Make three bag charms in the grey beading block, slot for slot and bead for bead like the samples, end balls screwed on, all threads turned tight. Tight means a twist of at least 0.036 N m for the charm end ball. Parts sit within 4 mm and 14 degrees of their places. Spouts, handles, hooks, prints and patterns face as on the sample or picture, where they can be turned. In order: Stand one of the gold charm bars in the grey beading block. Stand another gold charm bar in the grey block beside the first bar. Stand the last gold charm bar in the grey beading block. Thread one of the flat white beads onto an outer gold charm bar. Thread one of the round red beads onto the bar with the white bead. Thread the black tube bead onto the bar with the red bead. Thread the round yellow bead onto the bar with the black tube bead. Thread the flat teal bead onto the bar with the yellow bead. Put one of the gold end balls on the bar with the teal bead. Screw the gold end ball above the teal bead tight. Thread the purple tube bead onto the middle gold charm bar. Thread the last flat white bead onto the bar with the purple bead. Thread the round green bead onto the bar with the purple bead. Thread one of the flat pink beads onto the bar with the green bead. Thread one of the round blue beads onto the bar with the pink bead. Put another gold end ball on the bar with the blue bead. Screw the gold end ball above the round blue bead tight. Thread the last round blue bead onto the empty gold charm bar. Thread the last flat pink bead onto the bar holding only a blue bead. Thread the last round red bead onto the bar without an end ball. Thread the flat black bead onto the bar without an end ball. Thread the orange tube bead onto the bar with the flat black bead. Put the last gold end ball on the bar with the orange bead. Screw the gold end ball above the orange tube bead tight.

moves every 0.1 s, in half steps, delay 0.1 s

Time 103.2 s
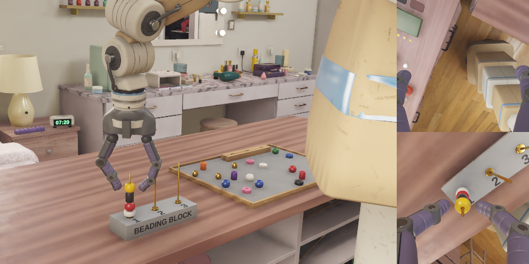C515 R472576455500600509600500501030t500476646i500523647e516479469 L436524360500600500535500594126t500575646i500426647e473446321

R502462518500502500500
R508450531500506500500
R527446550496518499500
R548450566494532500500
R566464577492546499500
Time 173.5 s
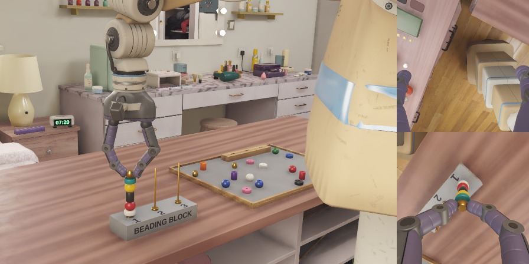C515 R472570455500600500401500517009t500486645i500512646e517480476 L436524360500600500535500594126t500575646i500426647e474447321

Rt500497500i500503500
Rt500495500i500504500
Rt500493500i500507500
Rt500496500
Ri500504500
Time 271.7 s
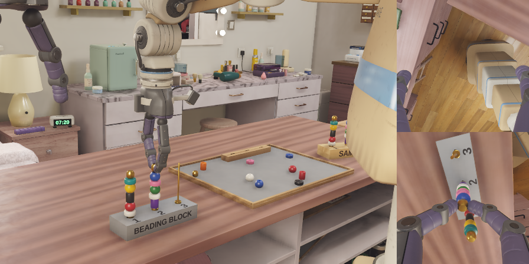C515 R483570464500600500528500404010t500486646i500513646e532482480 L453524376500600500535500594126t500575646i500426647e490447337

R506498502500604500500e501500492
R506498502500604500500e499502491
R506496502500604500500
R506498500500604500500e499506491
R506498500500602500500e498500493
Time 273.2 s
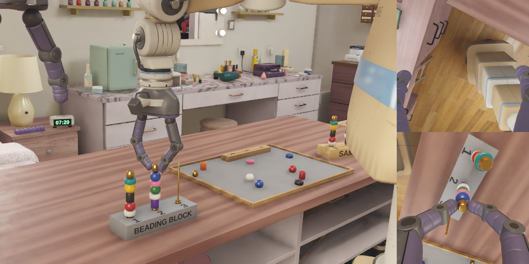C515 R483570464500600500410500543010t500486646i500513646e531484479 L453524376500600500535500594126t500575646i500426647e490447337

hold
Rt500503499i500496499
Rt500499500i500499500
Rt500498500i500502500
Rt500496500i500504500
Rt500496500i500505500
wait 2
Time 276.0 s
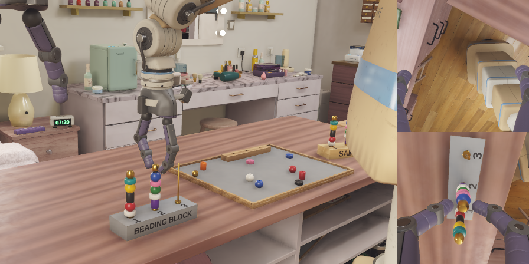C515 R483570465500600500577500436022t500480646i500519647e532476480 L453524376500600500535500594126t500575646i500426647e491447337

R504496499500398500500e499510491
R504498499500396500500
R506498502500394500500e497504497
R506496502500408500500
R506498502500424500500e499510496
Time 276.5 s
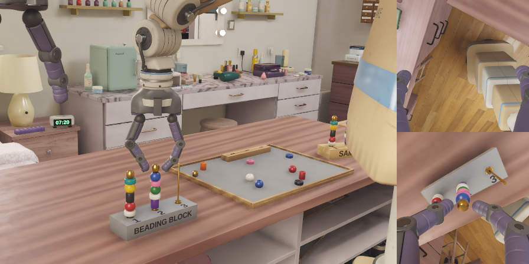C515 R483570464500600500597500525022t500480646i500519647e532476479 L453524376500600500535500594126t500575646i500426647e490447337

R504500501500450500500
R504498501
hold
R506496500500500500500
hold
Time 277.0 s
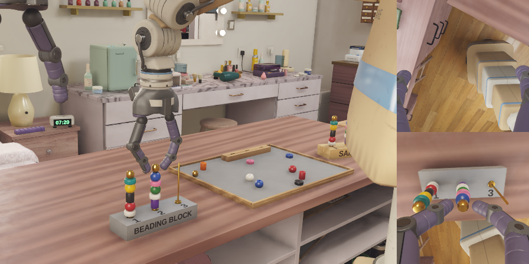C515 R483570464500600500580500560022t500480646i500519647e532476479 L453524376500600500535500594126t500575646i500426647e491447337

Rt500505500i500495500
R506498502
Rt500505500i500495500
Rt500502499i500497499
Rt500505498i500492497
Rt500506498i500491497
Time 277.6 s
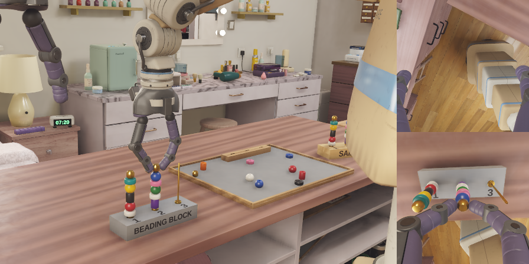C515 R483570465500600500580499560012t500486646i500514646e532476479 L453524376500600500535500594126t500575646i500426647e491448337

R506498502499512502500
R506498502499534502500i500493498
R504496501500562500500
R504498501500584500500
R504498499500598500500i500493497
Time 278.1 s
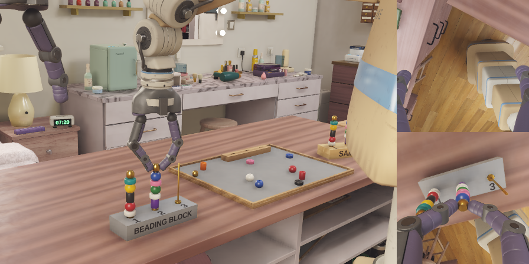C515 R483570465500600500595500531010t500486646i500513646e532477480 L453524376500600500535500594126t500575646i500426647e491448337

R506498500500602500500
R506498500500604500500
R506498502500602500500e499512491
R506496502500602500500
R506498500500602500500e501500492
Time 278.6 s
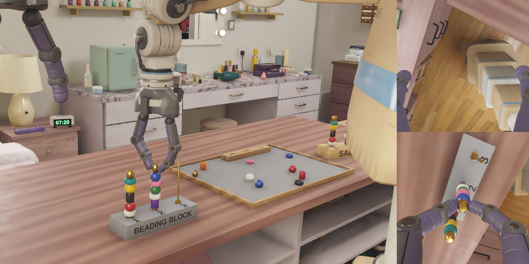C515 R483570465500600500575500434010t500486646i500513646e532482480 L453524376500600500535500594126t500575646i500426647e490447337

R506498502500604500500
R506496502500604500500e496502494
R506498502500602500500e501500492
R504496501500604500500
R506496500500606500500e498504493
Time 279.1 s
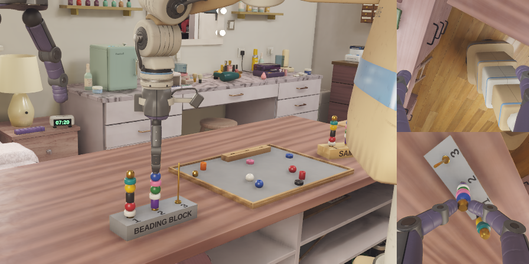C515 R483570465500600500491500400010t500486646i500513646e532482480 L453524376500600500535500594126t500575646i500426647e491447337

R506498500500606500500
R506498502500602500500e500498494
R506498500500604500500
R506496500502604501500e498498493
R506498500500604500500
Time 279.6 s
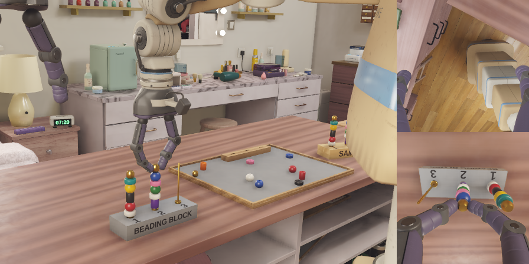C515 R483570464500600500413500451010t500486646i500513646e532482480 L453524376500600500535500594126t500575646i500426647e491448337

R506496502500604500500e498502493
R506496502500606500500
R506498502499592502500e501506498
R506500500499574502500
R506498502500548500500
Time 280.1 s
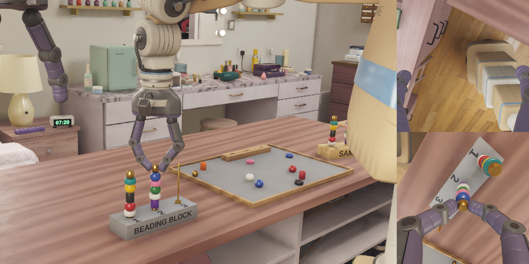C515 R483570464500600500406500534010t500486646i500513646e532483480 L453524376500600500535500594126t500575646i500426647e490446337

R508498503500522500500
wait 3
Rt500502499i500497499
Rt500501500i500499500
Rt500498500i500502500
Rt500496500i500504500
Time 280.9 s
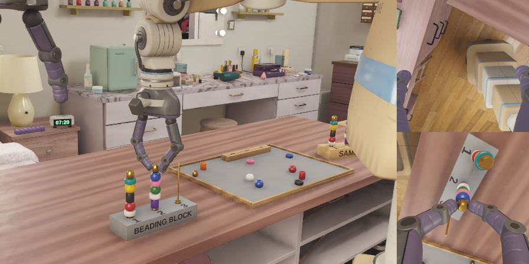C515 R483570465500600500410500543012t500485646i500514647e532484481 L453524376500600500535500594126t500575646i500426647e490447337

Rt500496500i500504500
Rt500496500
Ri500502500
hold
R506498500500488500500i500501500
R506498500500466500500i500501500
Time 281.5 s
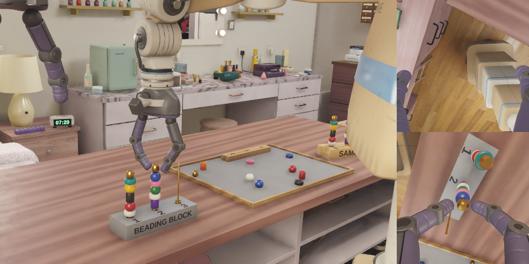C515 R483570465500600500409500542021t500480646i500518646e532484481 L453524376500600500535500594126t500575646i500426647e490447337

R504498499500438500500
R504496501500416500500
R506496502500402500500
R506498500500398500500
R504498499500398500500
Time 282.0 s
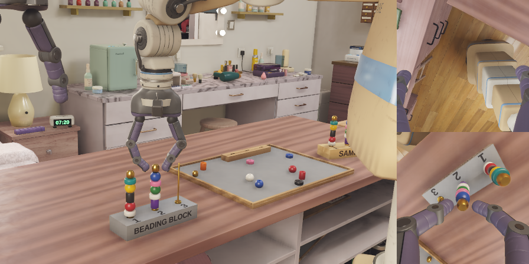C515 R483570465500600500401500483022t500480646i500519646e532481480 L453524376500600500535500594126t500575646i500426647e490447337

R504498499500398500500e500478489
R506496502500398500500
R508496503500396500500e499492497
R504496501498396499500e498504495
R506498502498398499500e499508497
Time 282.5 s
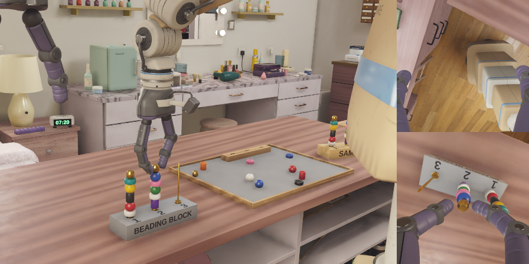C515 R483570464500600501455501410022t500480646i500519646e532476479 L453524376500600500535500594126t500575646i500426647e490447337

R504498501500396500500
R504496501500396500500e496504494
R504498501500396500500e495510496
R506498502500396500500
R506498502500398500500e497502497
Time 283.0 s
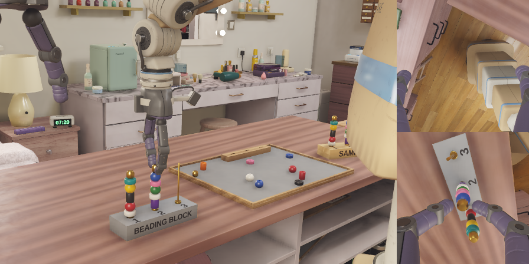C515 R483570465500600500555500416022t500480646i500519646e532476479 L453524376500600500535500594126t500575646i500426647e490447337

R504496501500396500500e498506493
R504498499500396500500e498508493
R504496501500396500500e498506493
R506496502500398500500e499508496
R506498502500398500500
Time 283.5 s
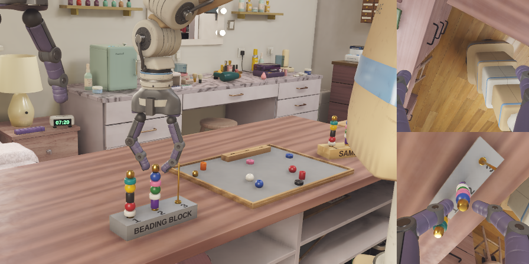C515 R483570465500600500600500496022t500480646i500519646e532477479 L453524376500600500535500594126t500575646i500426647e490447337

R506498502500408500500e496502499
R506496502500424500500
R504498499498450499500e498508495
R504498501500478500500
hold
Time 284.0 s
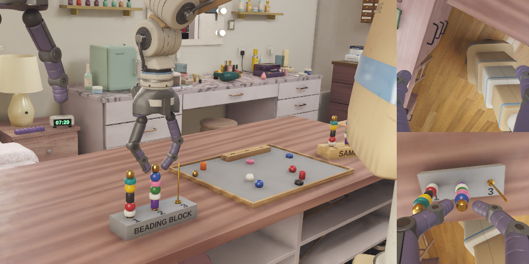C515 R483570464501600500581500559022t500480646i500519646e532476479 L453524376500600500535500594126t500575646i500426647e490447337

hold
hold
Rt500505500i500495500
hold
Rt500505500
Rt500501500i500499500
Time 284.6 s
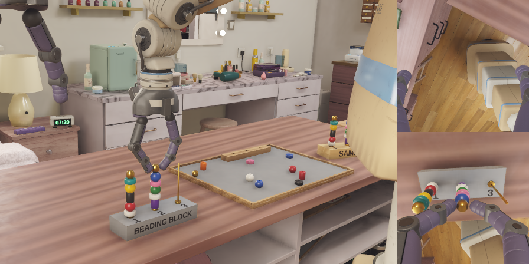C515 R483570465500600501581499559013t500485646i500515647e532476479 L453524376500600500535500594126t500575646i500426647e490447337

Rt500504499i500494498
Rt500506498i500492497
R506498500499512502500i500492497
R506498500499534502500
R506496502500562500500
R504496501500586500500
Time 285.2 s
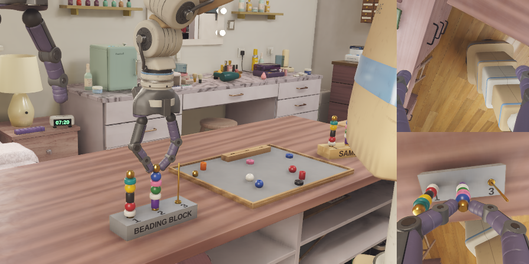C515 R483570465500600500587500550010t500487646i500514646e532477480 L453524376500600500535500594126t500575646i500426647e490447337

R504498499500598500500
R506498500500602500500
R506498500500604500500
R506498502500604500500e498514493
R506498500500602500500
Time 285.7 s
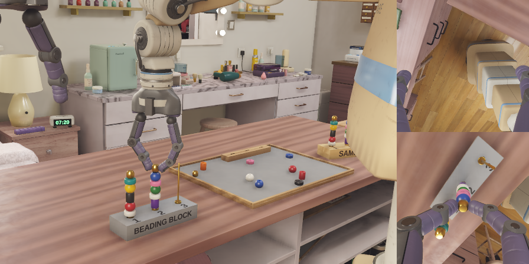C515 R483570465500600500594500465010t500487646i500514646e532482480 L453524376500600500535500594126t500575646i500426647e490447337

R508496501500606500500e498500495
R506496500500606500500e498496493
R506496502499602502500
R506498500500602500500e498506493
R506498502500604500500e500502489
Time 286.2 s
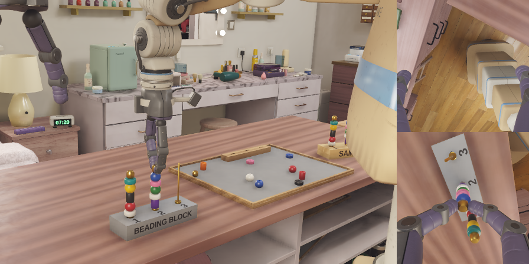C515 R483570465500600500517500401010t500487646i500514646e532482481 L453524376500600500535500594126t500575646i500426647e491447337

R504498499500604500500e498500489
R506498500500602500500
R506496502500602500500e500502494
R506496502500604500500
R506498502500604500500e498500493
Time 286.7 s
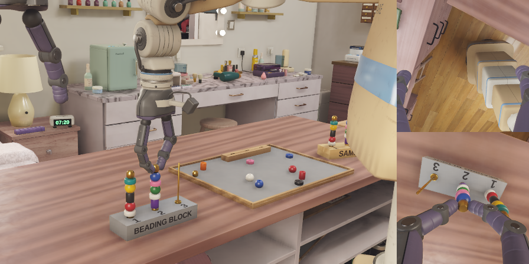C515 R483570465500600500429500429010t500487646i500514646e531483480 L453524376500600500535500594126t500575646i500426647e490447337

R506498500500602500500
R506496500502604501500e498500493
R506498500502604501500
R506496502499592502500
R506496502499576502500
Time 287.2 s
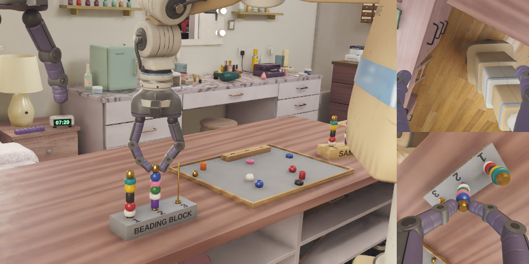C515 R483570464501600501400500507010t500487646i500514646e531483480 L453524376500600500535500594126t500575646i500426647e490447337

R506498502500550500500
R506498500500522500500
hold
R506498502500500500500
hold
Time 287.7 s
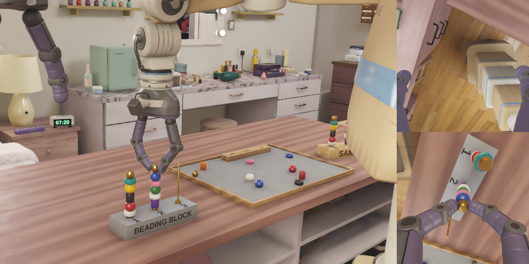C515 R483570464500600500410500545010t500487646i500514646e531485480 L453524376500600500535500594126t500575646i500426647e490447337

hold
hold
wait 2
R509496499
Re501494496
hold
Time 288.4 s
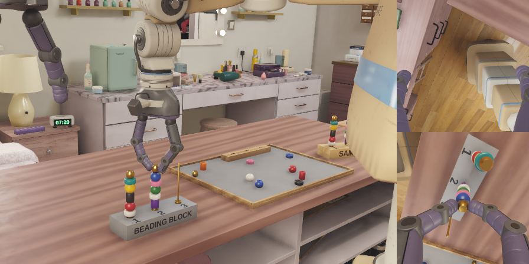C515 R483570464500600500410500544010t500487646i500514646e532484480 L453524376500600500535500594126t500575646i500426647e490447337

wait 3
Rt500504499i500495499
Rt500501500i500498500
Rt500499500i500501500
Rt500497500i500503500
Rt500496499i500504499
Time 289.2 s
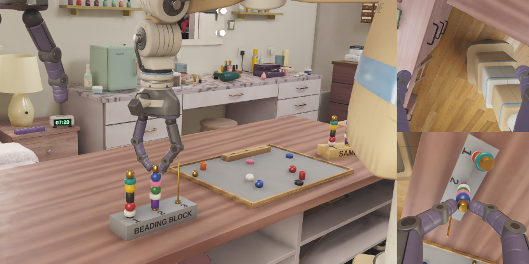C515 R483570464500600500410500544013t500485646i500515646e532484480 L453524376500600500535500594126t500575646i500426647e490447337

hold
Rt500497500i500502500
Ri500502501
R506498502500496500500t500498501
R506498502500476500500
R506498502500452500500t500499500
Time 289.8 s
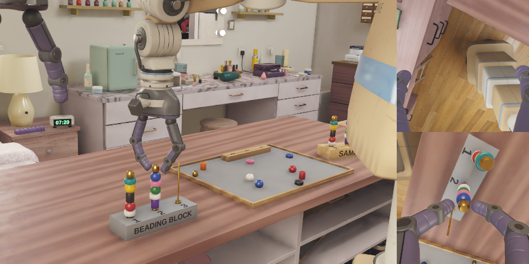C515 R483570464500600500410500543021t500481646i500519647e532484480 L453524376500600500535500594126t500575646i500426647e490447337

R506496500499424502500
R504496499499404502500
R506498502500396500500
R506498502500392500500
R506498502500392500500e501478492
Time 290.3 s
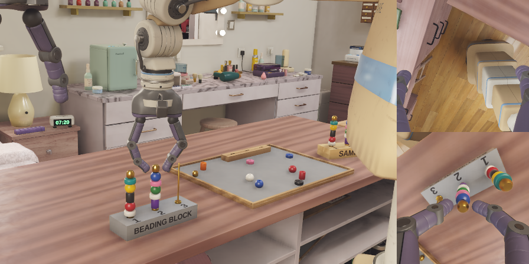C515 R483570464500600500406500465023t500480646i500519647e532480481 L453524376500600500535500594126t500575646i500426647e490447337

R504496501500394500500
R506496502500394500500e502492490
R506496502500392500500
R506498502500392500500e500506494
R504498501500394500500
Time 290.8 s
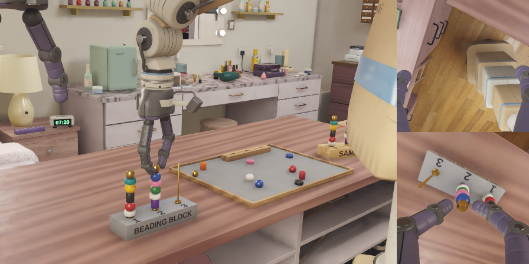C515 R483570464500600500479500402023t500480646i500519647e532476480 L453524376500600500535500594126t500575646i500426647e490447337

R504498501500396500500e498506495
R504496499500392500500e498508493
R506498500500392500500e499510496
R506498502500394500500
R506498502500394500500e501504492
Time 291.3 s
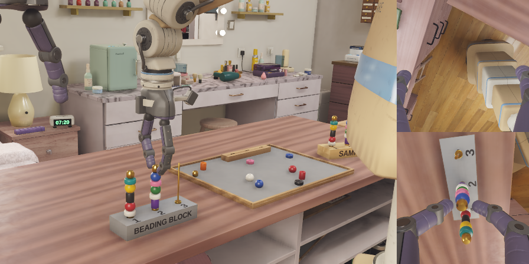C515 R483570464500600500562500422023t500480646i500519647e532477480 L453524376500600500535500594126t500575646i500426647e490447337

R504496501500394500500
R506498502500394500500e500508494
R506496502500392500500e500510494
R506498502500392500500e500510494
R504498501500394500500
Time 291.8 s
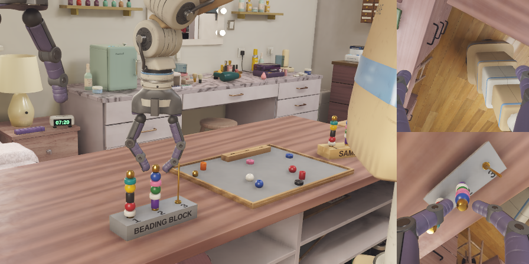C515 R483570465500600500598500518023t500480646i500519647e532476480 L453524376500600500535500594126t500575646i500426647e490447337

R504498499500394500500e498504493
R504496499500396500500
R506498502500414500500e499510496
R506496502500434500500
R506498502498464499500
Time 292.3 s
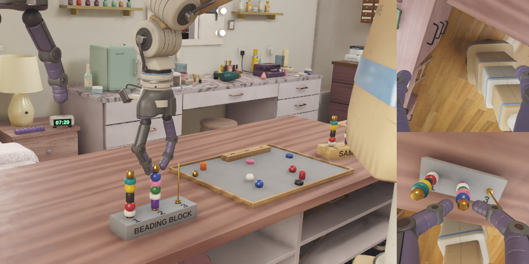C515 R483570464500600501549499587023t500480646i500519647e532476479 L453524376500600500535500594126t500575646i500426647e490447337

hold
R504498501499498502500
hold
hold
Rt500505500i500495500
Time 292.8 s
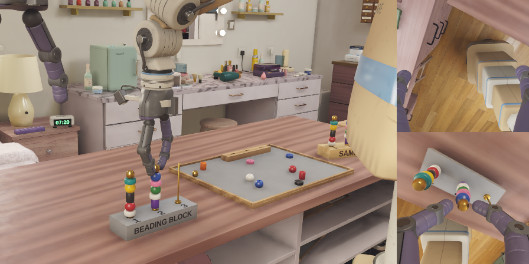C515 R483570464500600500539500592023t500480646i500519647e532476480 L453524376500600500535500594126t500575646i500426647e490447337

hold
R503496503t500505500i500495500
Rt500502499i500496498
Rt500511496i500484493
Rt500520491i500471485
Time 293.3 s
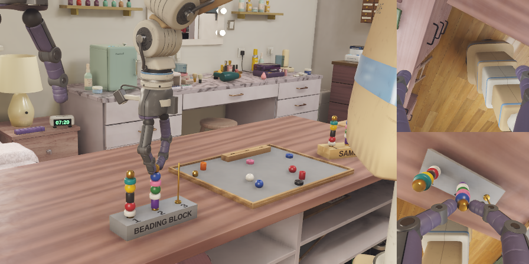C515 R483570465500600500539500592012t500485646i500514646e532476480 L453524376500600500535500594126t500575646i500426647e490447337

R506498500500504500500t500526486i500464478
R506498500500524500500
R506498502500550500500i500466480
R504496501500576500500t500523488i500467481
R504496501500596500500
